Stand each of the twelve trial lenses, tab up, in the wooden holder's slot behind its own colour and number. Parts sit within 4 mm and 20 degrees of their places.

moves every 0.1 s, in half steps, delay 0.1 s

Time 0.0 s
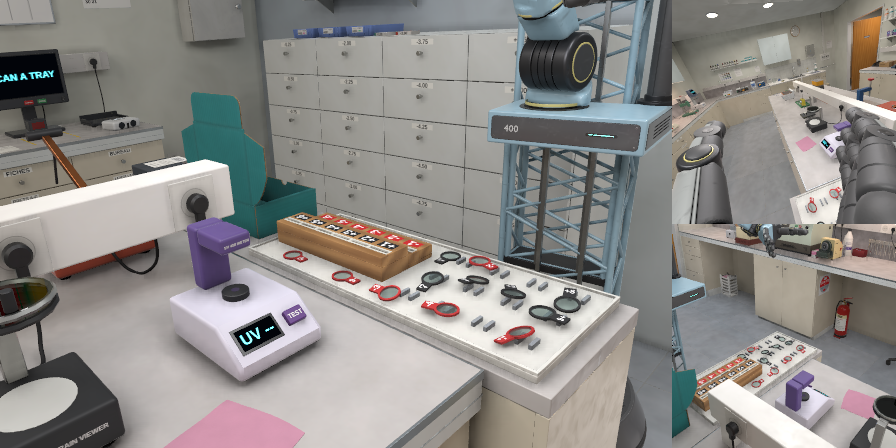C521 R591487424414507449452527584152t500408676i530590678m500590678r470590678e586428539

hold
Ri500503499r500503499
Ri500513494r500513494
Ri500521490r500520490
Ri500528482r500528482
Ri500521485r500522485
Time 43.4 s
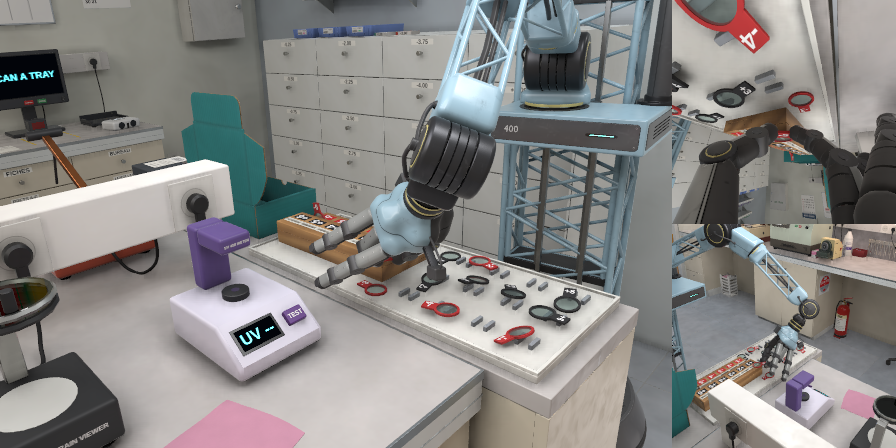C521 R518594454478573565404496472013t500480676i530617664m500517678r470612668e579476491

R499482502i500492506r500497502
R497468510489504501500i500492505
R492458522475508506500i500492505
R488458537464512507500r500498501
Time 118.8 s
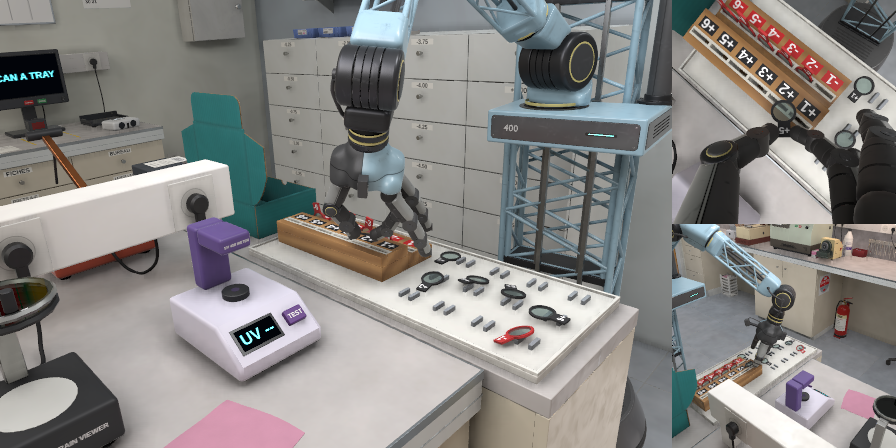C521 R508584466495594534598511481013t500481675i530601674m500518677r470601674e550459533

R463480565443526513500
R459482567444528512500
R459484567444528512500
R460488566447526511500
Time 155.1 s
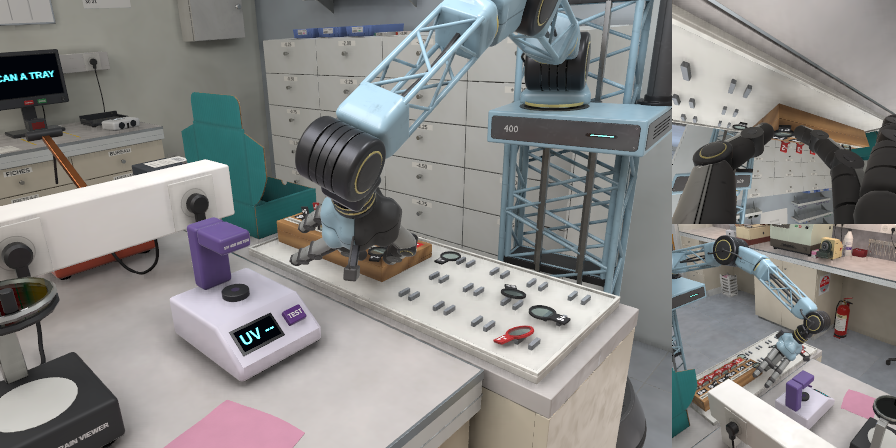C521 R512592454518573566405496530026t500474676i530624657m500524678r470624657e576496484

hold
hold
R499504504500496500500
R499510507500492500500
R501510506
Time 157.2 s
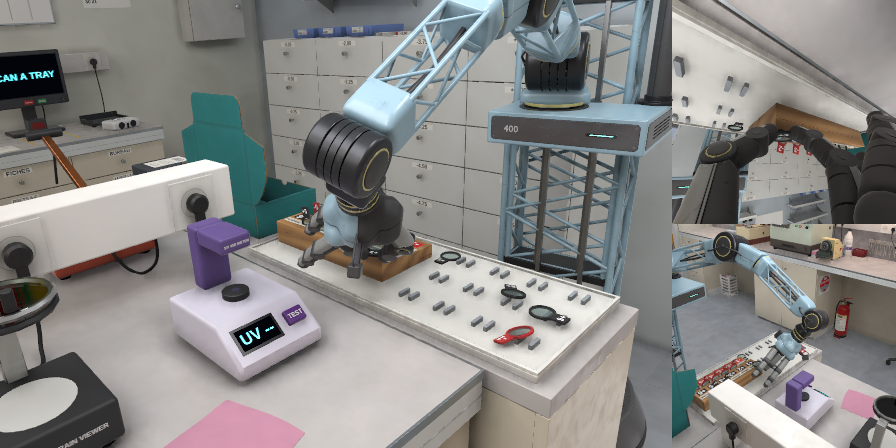C521 R512590456512576564404492526013t500480675i530608669m500517678r470610668e580485486

R493470531465504534500i500492504r500492505e585378525
R492472535463504537500i500493504r500492505e603388521
R491474539460506537500i500494503r500492504e599394531
R489476542457508540500i500495502r500494503
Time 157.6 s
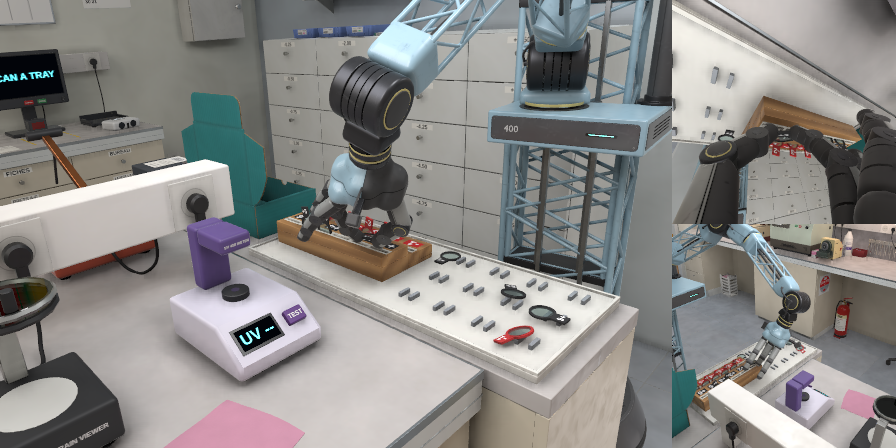C521 R510586461496588547408479532013t500480675i530601674m500517678r470602673e594467490

R488478544456508539500
R490482541456506539500i500497501r500497501
R490484541456506536500
R491486539455508533500
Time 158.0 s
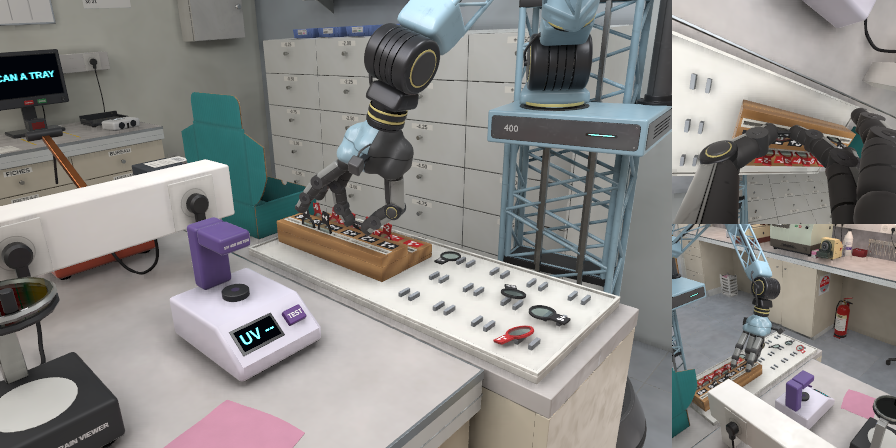C521 R507582469473594519417467545013t500480675i530596676m500517678r470596676e608447500

R490488541457508532500
R490492538458506530500
R491494537459504529500
R490496535460504527500
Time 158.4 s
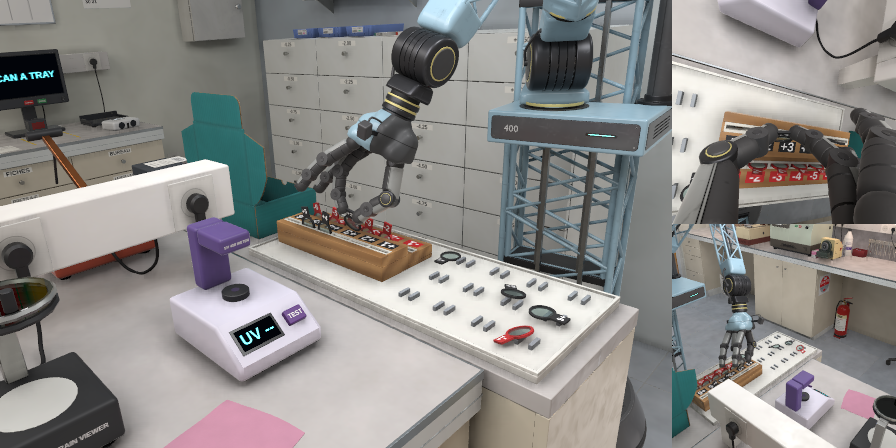C521 R505579478450586489429466561013t500480675i530595676m500517678r470594676e611433516

R488498534463504524500
R490500528464504522500
R495502522471502517500
R497504513478500511500
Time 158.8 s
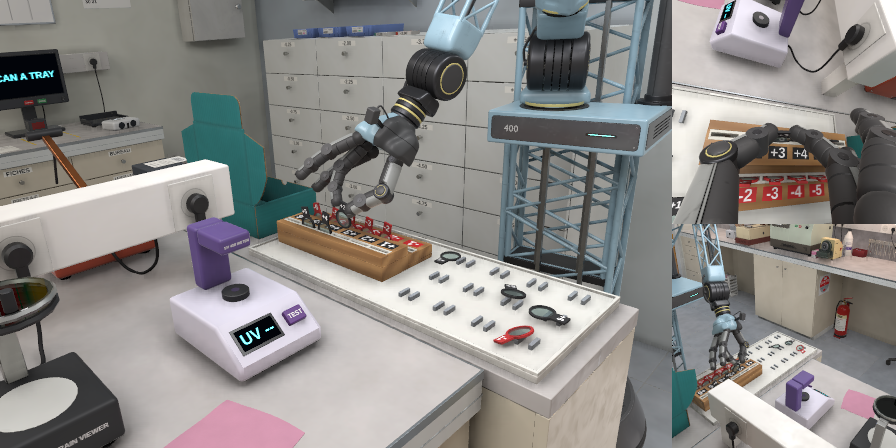C521 R503579483437572472435471571013t500480675i530595676m500517678r470594676e603430524

R498504506488500506500
hold
hold
hold
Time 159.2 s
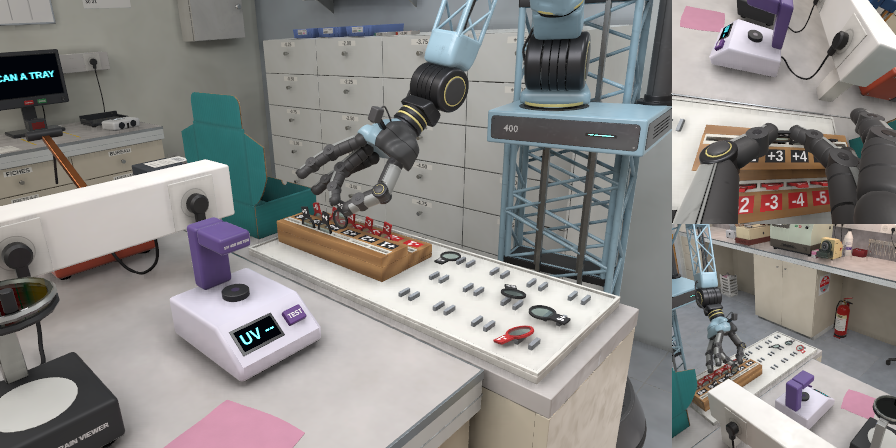C521 R502579485433566465437475574013t500480675i530595676m500517678r470594676e598430526

hold
R501506498503500503500
R502510494505500507500
R502516494
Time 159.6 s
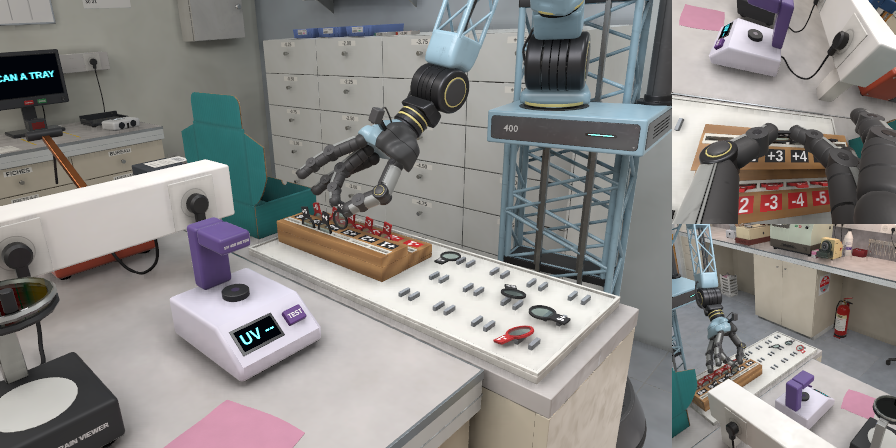C521 R502580484432565466438472573013t500480675i530595676m500517678r470594676e598432524

R501518498503500503500
R500518503
R500516500e497514482
R501512498
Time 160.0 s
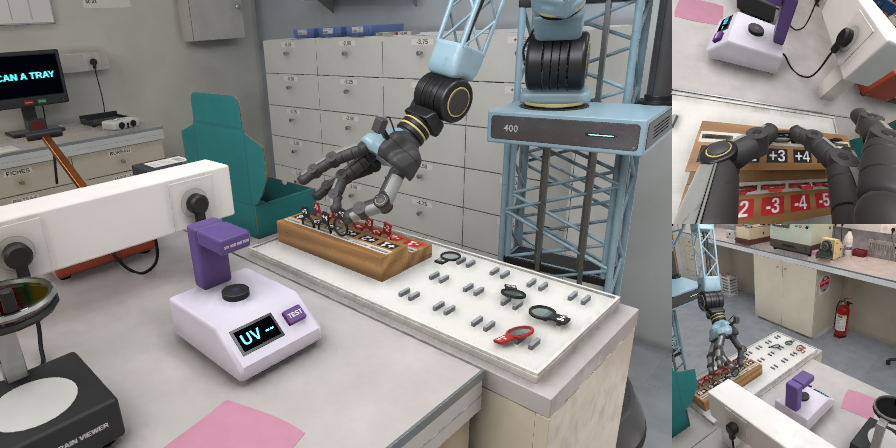C521 R502584484431565467438471573013t500480675i530595676m500517678r470594676e598434520

hold
hold
R499498502
hold
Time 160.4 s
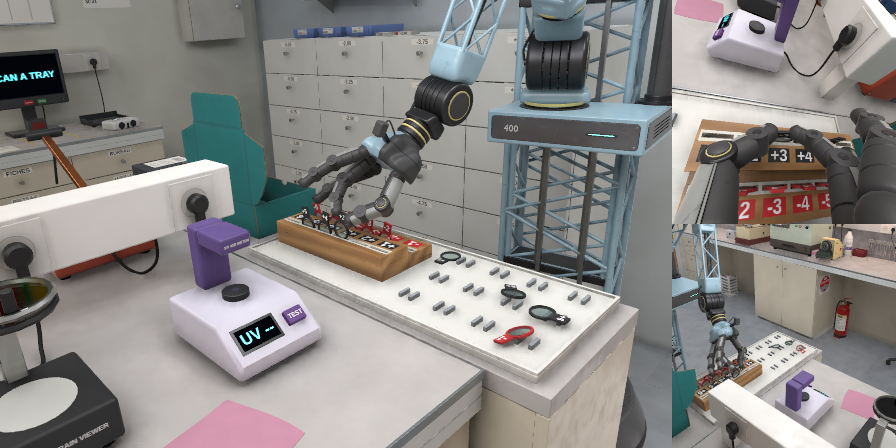C521 R503585484431565467438471573013t500480675i530595676m500517678r470594676e598435519

hold
R500506500
R500514500
R500516500
